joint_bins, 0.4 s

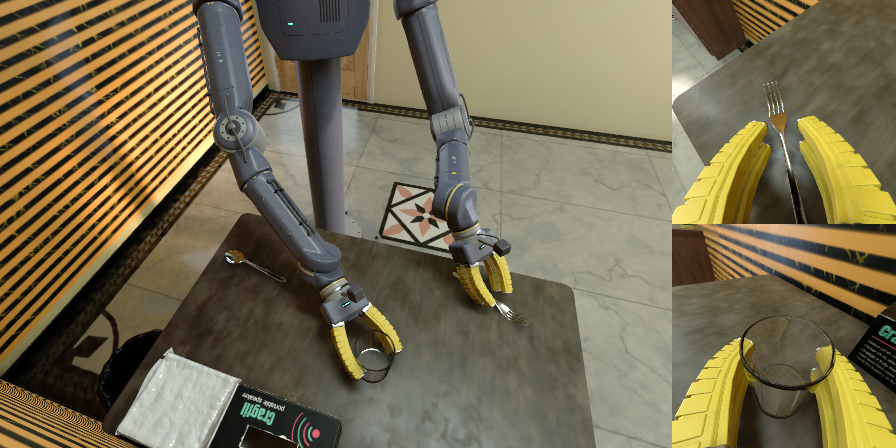R joints 57 -1 -85 32 126 12 119, 875 60 47, 84 42 -34, 45 -89 0, 72. L joints 28 19 -24 80 15 -81 -105, 745 353 28, 63 35 -69, 48 -88 0, 34. Camera 1103 -15 742, -66 3 -75, 8 100 -4

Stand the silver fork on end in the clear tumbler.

128 128 128 128 128 128 128 152 133 120 131 111 115 126 144 81
